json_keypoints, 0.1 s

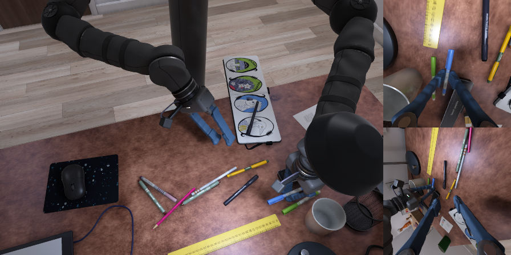R 557 180 135, 21 59 -78, -35 -70 -62, 36. L 636 388 13, 0 0 -100, -86 -50 0, 9. Camera 979 165 772, -57 -9 -82, -15 99 -1
{"right": {"points": [532.1, 108.8, 228.8, 566.8, 199.3, 152.8, 547.0, 160.3, 117.8]}, "left": {"points": [635.6, 388.3, 132.9, 623.2, 381.1, 13.0, 647.9, 395.5, 12.9]}}

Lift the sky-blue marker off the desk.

{"right": {"points": [532.0, 109.5, 228.7, 567.1, 200.0, 152.7, 547.1, 161.0, 117.7]}, "left": {"points": [635.5, 388.4, 133.4, 625.1, 382.3, 13.4, 645.9, 394.3, 13.4]}}
